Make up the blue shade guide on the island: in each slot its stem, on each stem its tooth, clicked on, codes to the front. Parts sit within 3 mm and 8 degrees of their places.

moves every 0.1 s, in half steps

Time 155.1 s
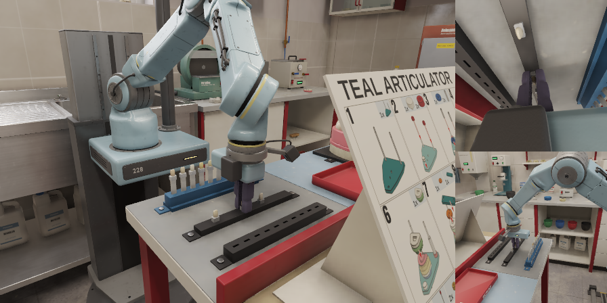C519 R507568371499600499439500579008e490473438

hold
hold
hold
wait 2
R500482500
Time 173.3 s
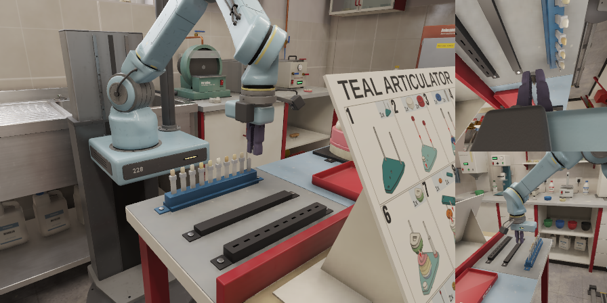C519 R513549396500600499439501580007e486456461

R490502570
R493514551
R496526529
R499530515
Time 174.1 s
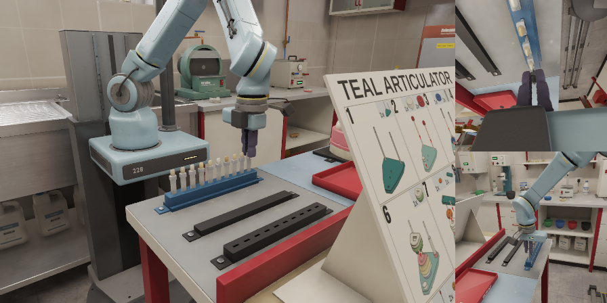C519 R511555408500600500439500580007e486454467

hold
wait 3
R500502500
R499504502
R499508502
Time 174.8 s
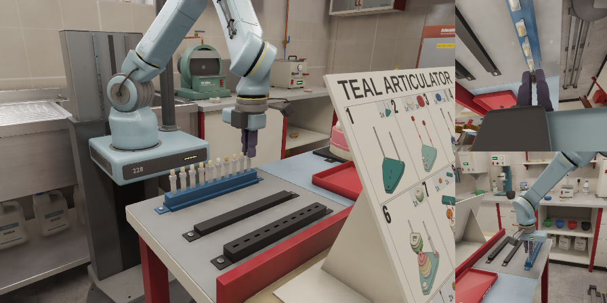C519 R511556408500600500439500580007e486454467

R500510500
R499510497
R498510499
R499510502
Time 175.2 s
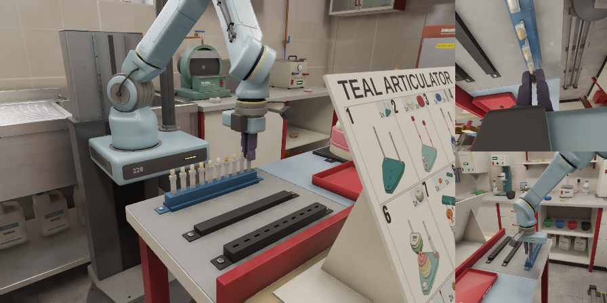C519 R511557408500600500439500580007e486454466

R500514500
R500516500
hold
R499508502
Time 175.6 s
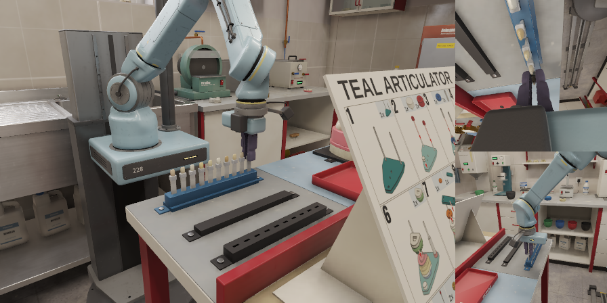C519 R511558408501600500439501580007e487454466

R499502502
hold
hold
R500502500500500500510
hold
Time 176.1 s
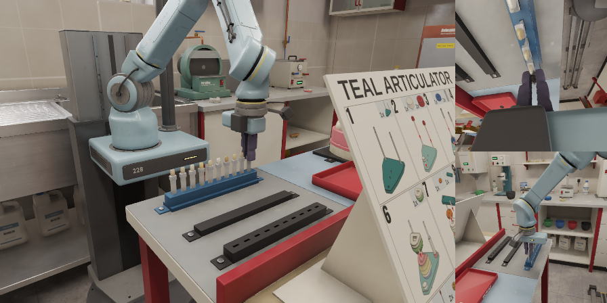C519 R511558408500600499439501580008e486454466

hold
hold
hold
hold
R500482500500500500540
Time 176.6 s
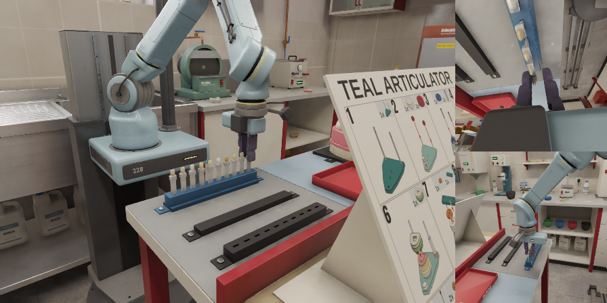C519 R511558408500600499439501580017e487454466

R501464498500500500540
R499450502500500500540
R493446510500500500540
R475458530500500500528
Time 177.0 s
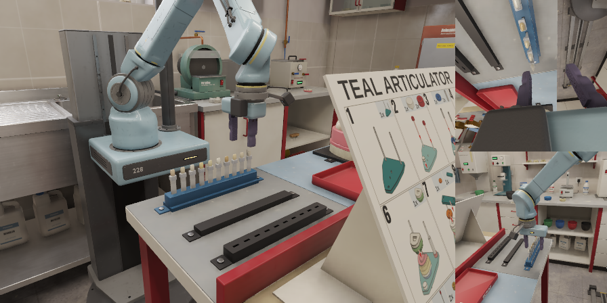C519 R511550408500600499439501579051e482450470

R458476550
R445488566
R437492575
R438494574501498503500
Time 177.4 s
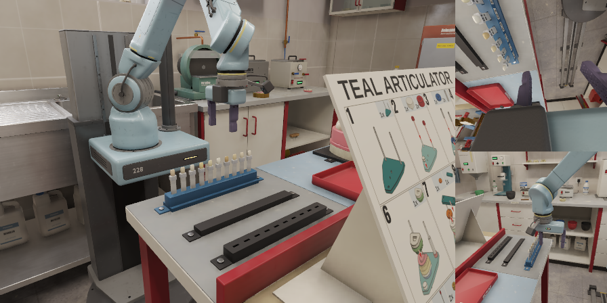C519 R500544422501600499439501579072e470441478

R449494561
R465496545
R477498526500500500500
R489500512
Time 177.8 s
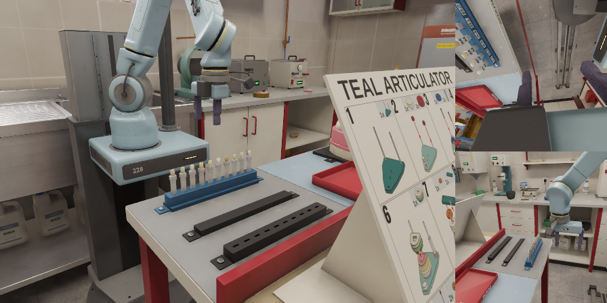C519 R491543433500600499439501579072e460436483

hold
hold
hold
hold
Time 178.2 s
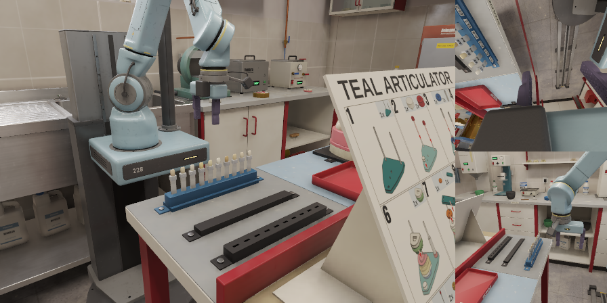C519 R491543433500600499439500579072e460436483

hold
hold
hold
hold
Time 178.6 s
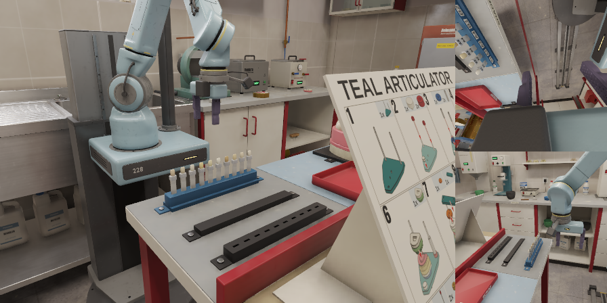C519 R491543433500600499439500579072e460436483

done
